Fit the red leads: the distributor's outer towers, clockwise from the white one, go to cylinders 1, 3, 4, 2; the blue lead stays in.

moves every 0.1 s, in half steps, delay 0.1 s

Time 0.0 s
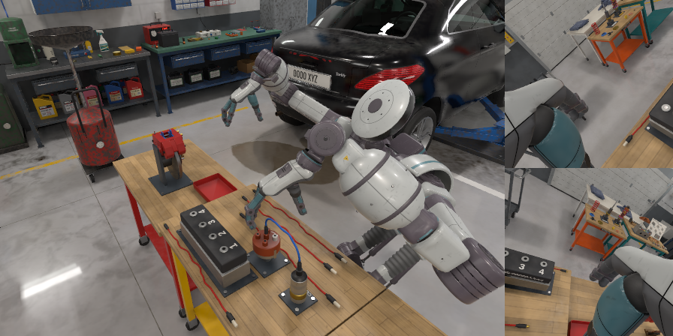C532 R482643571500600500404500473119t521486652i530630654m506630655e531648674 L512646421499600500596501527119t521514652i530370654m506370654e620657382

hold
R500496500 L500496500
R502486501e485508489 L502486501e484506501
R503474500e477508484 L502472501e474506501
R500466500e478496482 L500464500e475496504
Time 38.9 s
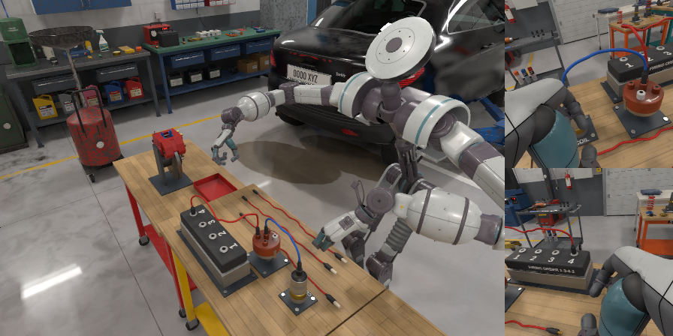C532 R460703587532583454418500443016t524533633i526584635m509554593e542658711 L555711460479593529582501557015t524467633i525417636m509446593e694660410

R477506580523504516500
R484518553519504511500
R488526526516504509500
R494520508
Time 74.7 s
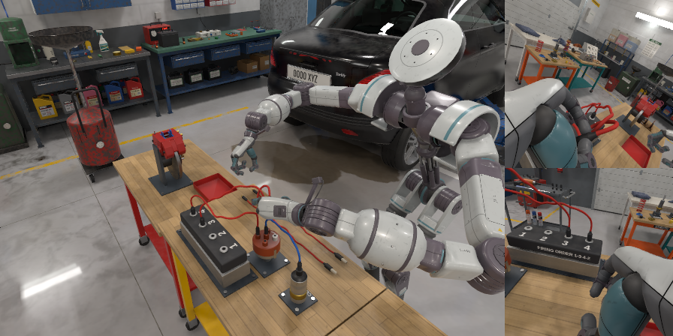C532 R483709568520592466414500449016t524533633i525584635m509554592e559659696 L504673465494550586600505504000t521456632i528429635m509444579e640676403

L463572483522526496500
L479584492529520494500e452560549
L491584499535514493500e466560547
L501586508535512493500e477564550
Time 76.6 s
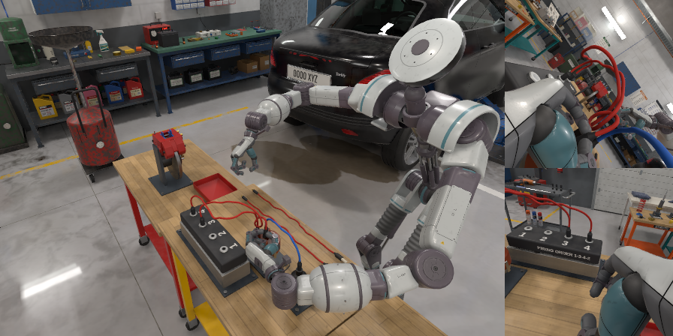C532 R483709568520592466414500449016t524533633i525584635m509554592e560659696 L503712476525500597597500475000t521456632i528429635m509444579e627708428

L504502501
hold
hold
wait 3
L503502500
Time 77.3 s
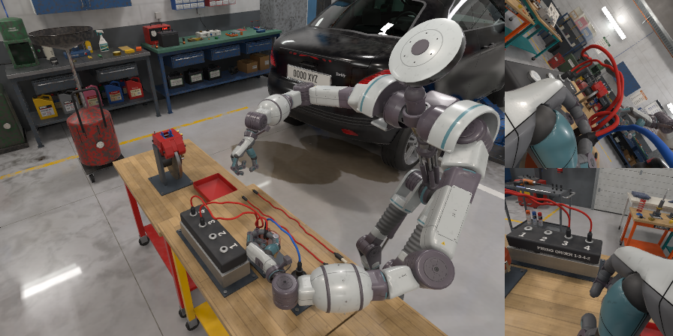C532 R483709568520592466414500449016t524533633i525584635m509554592e559659696 L504712476525500597597500475000t521456632i528429635m509444579e628708428

L504504501
L502504501
L500504500
L500506500
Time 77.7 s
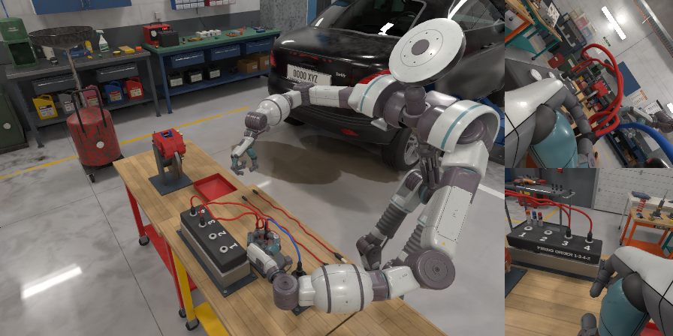C532 R483709568520592466414500449016t524533633i525584635m509554592e559659696 L504713476525500597597500475000t521456632i528429635m509444579e628708428

L499510502
L494510501
L493508500
L496506499
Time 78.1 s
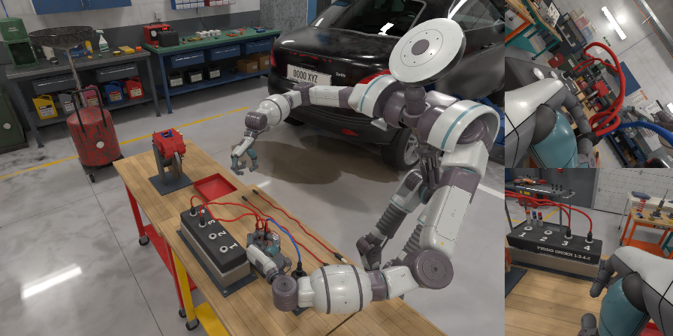C532 R483708568520592466414500449016t524533633i525584635m509554592e560659696 L504715476525500597597500475000t522456632i528430635m509444579e627709429

hold
hold
hold
L497506500
L496512499
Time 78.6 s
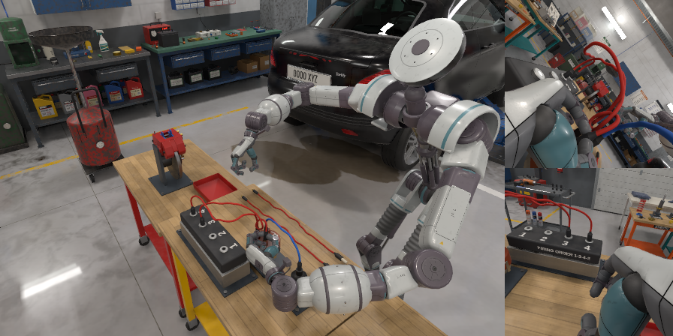C532 R483709568520592466414500449016t524533633i525584635m509554592e560659696 L504715476525500597597500475000t522456632i528430635m509444579e627709429

L496518499
L498522499
L498524499
L498524499
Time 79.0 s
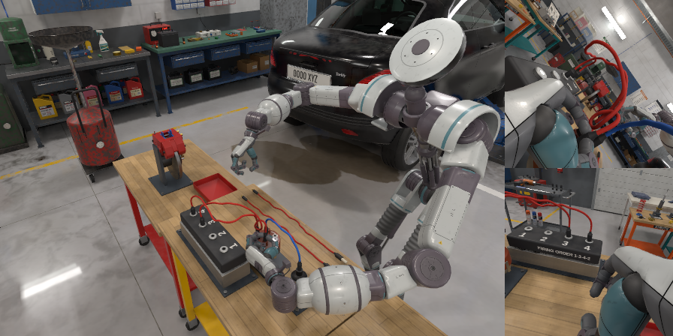C532 R483708569520592465414500449016t524533633i525584635m509554592e560659696 L503717476525500597597501475000t523456632i528429635m509444579e626710430

hold
hold
L500506500
L500498500
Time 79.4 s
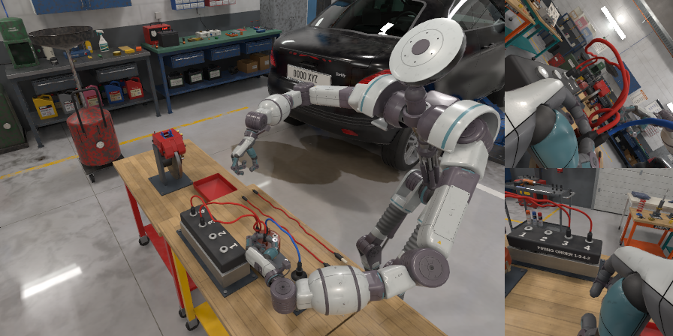C532 R483709569520592465414500449016t524533633i525584635m509554592e560659696 L503718476525500597597501475000t524456632i528430635m509444579e626710430

L500496500
L500494500
hold
L500496500
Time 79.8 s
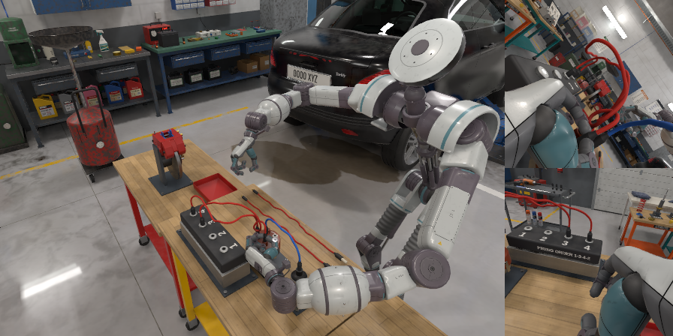C532 R483709568520592466414500449016t524533633i525584635m509554592e559659696 L503717476525500597597500475000t523456632i528430635m509444579e626710430

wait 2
L500498500
L500500500t504481490i503519489
Lt501493497i501507497
Lt500501500i499500500
Li500499500
hold
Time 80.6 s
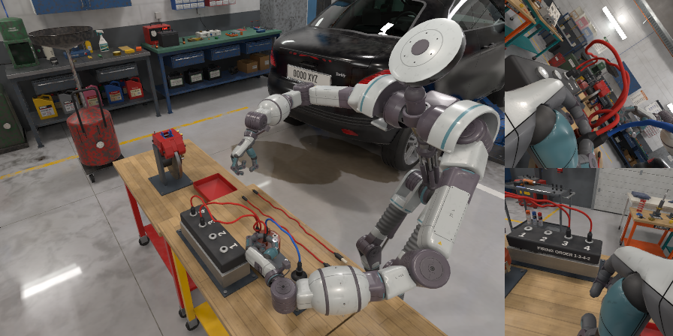C532 R483709568520592466414500449016t524533633i525584635m509554592e560659696 L503717475525500597597500475002t522458633i527428636m509444579e626710430

Lt501500499i501499499
Lt501502499i500498499
Lt501507500i499492499m500501504
Lt501512502i497488500m500500507
Lt501508501i498491500m500500507
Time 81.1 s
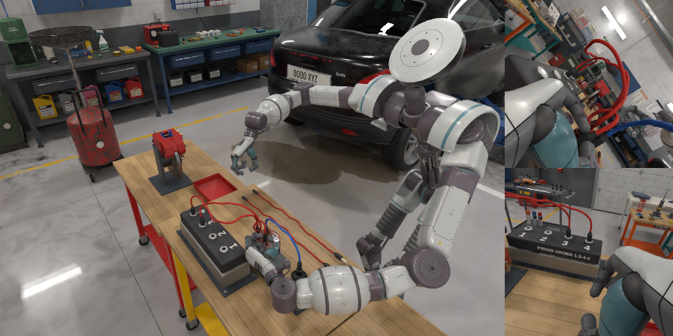C532 R483709568520592466414500449016t524533633i525584635m509554592e560659696 L503717476525500597597500475012t523465633i527420635m509445583e626710430

Lt501502500m500500507
Lm500501506
L499500494t500499500i500501500m500501505
L495494476m500501503
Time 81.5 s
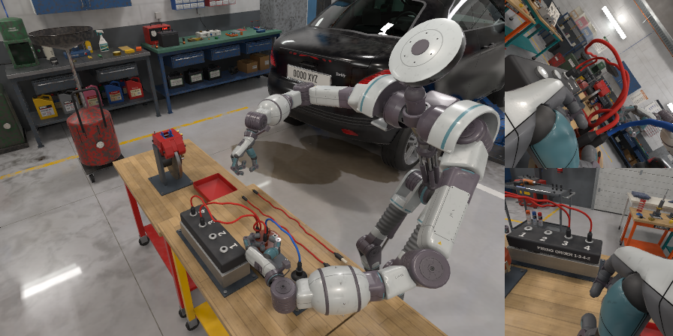C532 R483709568520592466414500449016t524533633i525584635m509554592e560659696 L503717475525500597597500475016t524467633i526416635m509445591e626710430

L488482455e484474488
L487462439497498500500
L489440433494496501500
L493418445493496503500
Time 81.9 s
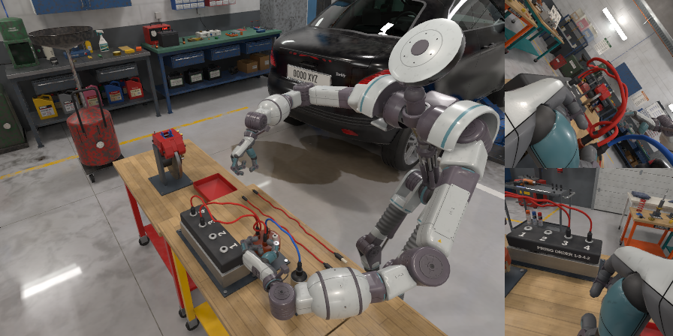C532 R483709568520592466414500449016t524533633i525584635m509554592e559659696 L501710464524501597597500476016t524467633i526417635m509446592e623703426

L498404462492494501500e513454458
L505398476487492501500e530452448
L514398481483488500500e545452444
L535412479479484502500e570454437
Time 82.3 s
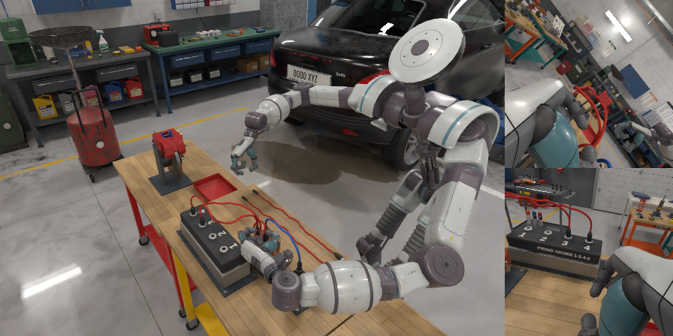C532 R483709568520592465414500449016t524533633i525584635m509554592e559659696 L501692458519509598598499481016t524467633i526417635m509446592e626696419

L556428474473480503500
L572452473472478502500
L579466473472478502500
L583480474472478502500
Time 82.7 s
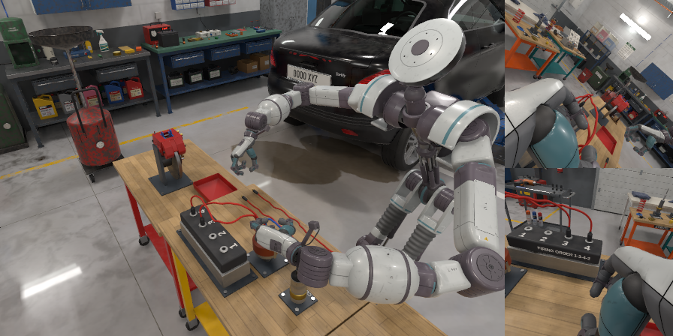C532 R483709568520592465414500449016t524533633i525584635m509554592e560659696 L514678452502531595600498498016t524467633i526417635m509446592e651683402

L584482472473478500500
L588488470472480497500e620430461
L589490468471480496500
L589492468471480496500
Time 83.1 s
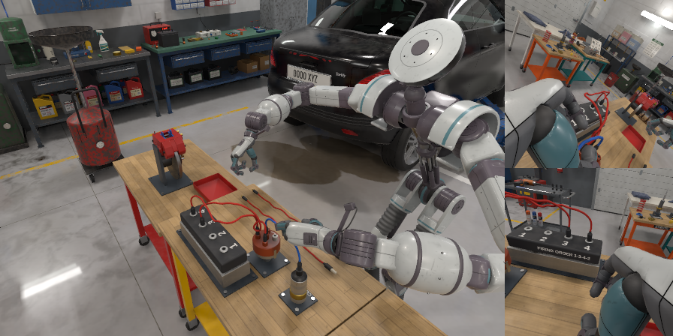C532 R483709568520592465414500449016t524533633i525584635m509554592e560659696 L532676445488551585599499515016t524467633i526417635m509446592e677669394

L590494471472480495500
L591498470470480493500
L591500470471480492500
L587502469471482492500
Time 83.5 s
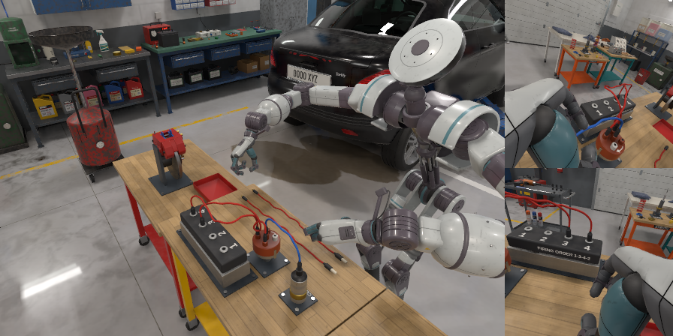C532 R483709568520592465414500449016t524533633i525584635m509554592e560659696 L551676438478568570595500531016t524467633i526417635m509446592e702654392

L580506471474486491500
L559512476479492492500
L537518480483498493500
L515514489
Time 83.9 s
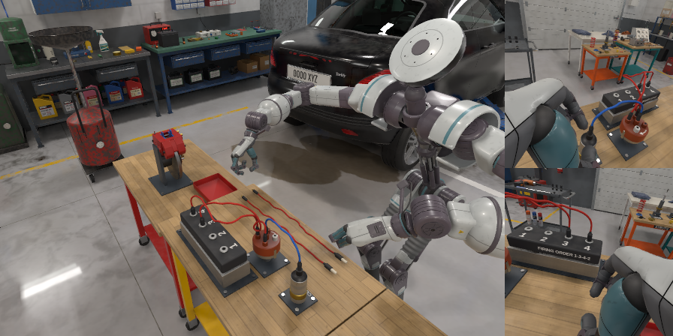C532 R483708569520592465414500449016t524533633i525584635m509554592e560659696 L564678433476579557593501538016t524467633i526417635m509446592e714645395

L504506495
hold
hold
hold
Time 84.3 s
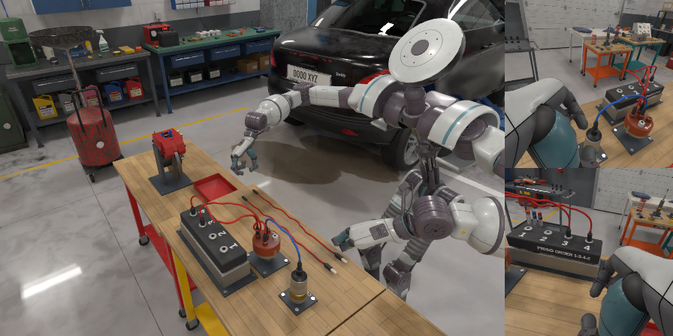C532 R483709568520592466414500449016t524533633i525584635m509554592e559659696 L565680431478581555593500537016t524467633i526417635m509446592e716644395

B500503500
B499509499
B498516498
B498522498
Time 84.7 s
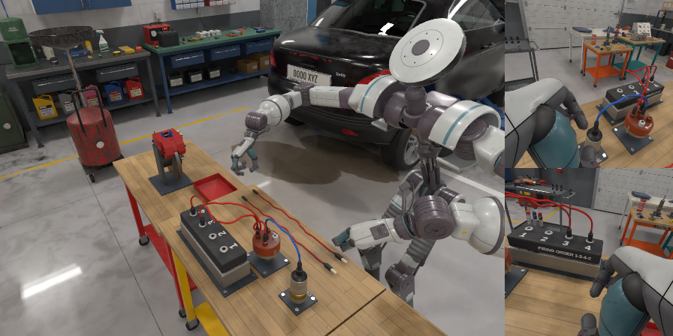C532 R484709567520591465414500449016t524533633i525584635m509554592e562659694 L566679430478581555593500537016t524467633i526417635m509446592e717644392

B498527498
B498531497
B497534497
B497535497
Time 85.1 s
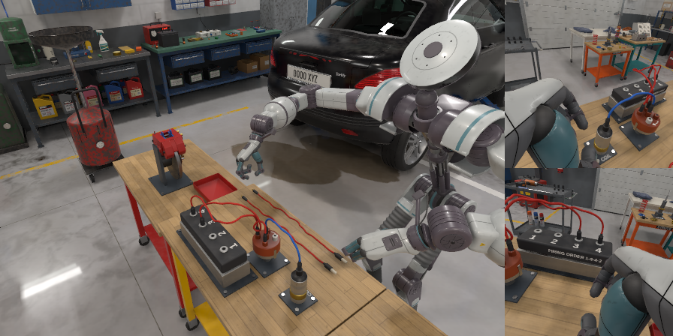C532 R491709556520592465414500450016t524533633i525584635m509554592e569659683 L572680419478581555593500536016t524467633i526417635m509446592e722644380

B497535497
B497534496
B497531497
B498527497
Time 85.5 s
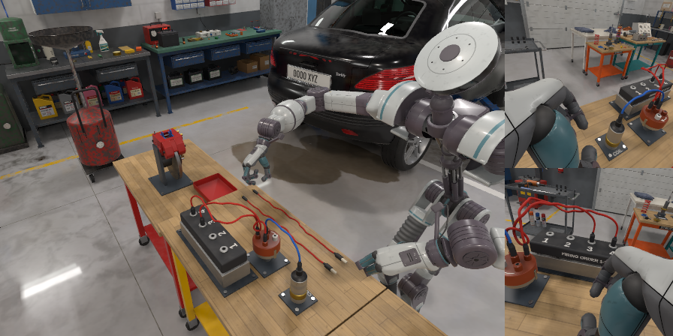C532 R499708545520592465413500451016t524533633i525584635m509554592e578659672 L578680407479580555594500535016t524467633i526417635m509446592e728644367

B498523498
B498518498
B499511499
B500505500
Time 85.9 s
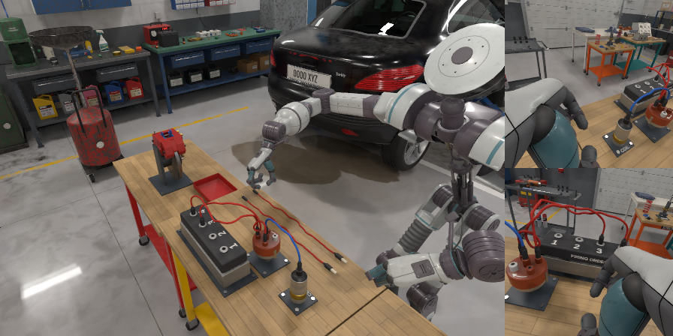C532 R503709540519592465413500451016t524533633i525584635m509554592e582659666 L581680401479580556594500535016t524467633i526417635m509446592e731644361

hold
hold
hold
hold
